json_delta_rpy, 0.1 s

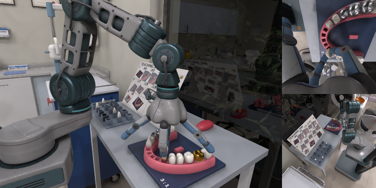R 412 -202 85, 0 0 -100, 72 -70 0, 160, tips 0 -126 136, 17 0 159, 0 125 137, -17 0 159. Base. Camera 142 -542 383, 46 83 -30, 87 -49 0

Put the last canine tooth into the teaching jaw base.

{"arm": {"position": {"x": -0.2, "y": 0.3, "z": -7.0}}}
